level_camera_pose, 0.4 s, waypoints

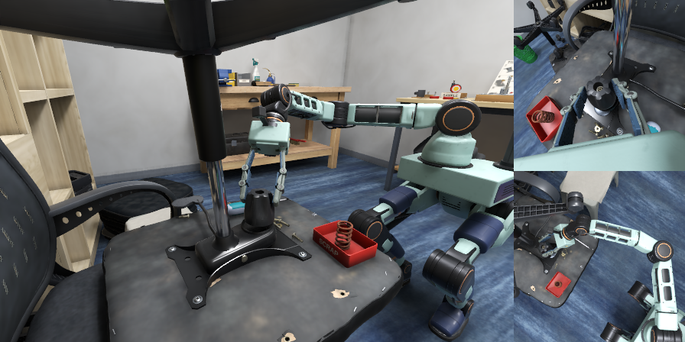R 9 227 492, -16 68 -71, -98 -2 20, 58. Base. Camera 886, 0 33 94, 100 0 0
R502557373484568429402498520058 B500500500

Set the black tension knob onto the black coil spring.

R502557374484568429402498520049
